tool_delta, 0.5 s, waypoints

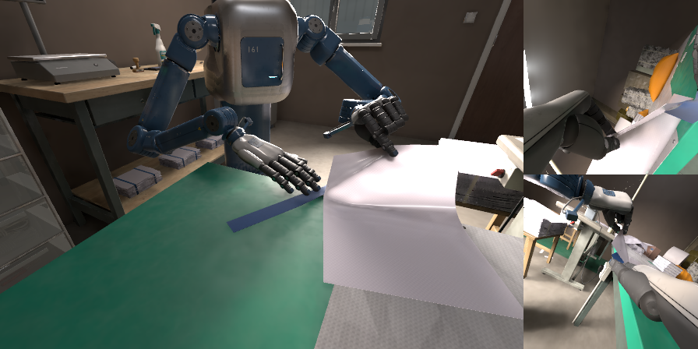R 49 412 644, 28 96 -9, 77 -28 -57, 40, tips 79 147 106, 38 203 138, 6 214 148, -28 203 141, -57 174 121. L 321 239 541, 30 45 -84, 35 77 53, 0, tips 21 -56 177, 24 -72 178, 9 -64 89, -14 -61 80, -31 -59 72. Camera 1062, 0 49 87, 100 0 0

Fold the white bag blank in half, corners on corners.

R456492503509502504485t500500500i501500500m496487512r502495505l500500500 L533475521500499500500t503471489i505527489m500500500r500500500l501500500
